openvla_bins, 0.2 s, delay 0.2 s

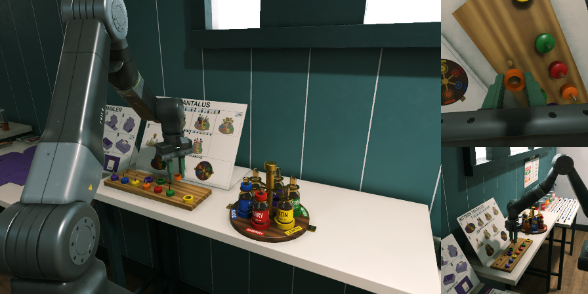R -147 95 1014, 2 94 35, -83 22 -52, 28. Base. Camera 494, -2 -94 -35

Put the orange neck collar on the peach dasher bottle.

155 115 109 128 128 128 43 128 128 128
